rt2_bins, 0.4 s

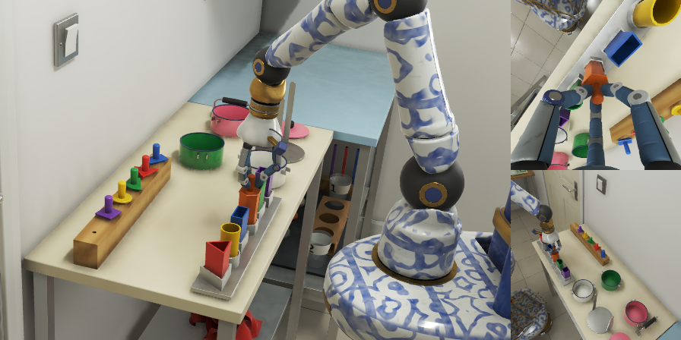R 336 -253 133, 6 0 -100, 98 -21 6, 10, tips 0 -13 146, 13 9 147, -10 6 146. Base. Camera 612 1194 885, -17 -88 -44, -98 14 10

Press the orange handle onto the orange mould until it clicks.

0 128 128 117 128 128 128 255 128 120 132 139 135 134 119 133 133 128 128 128
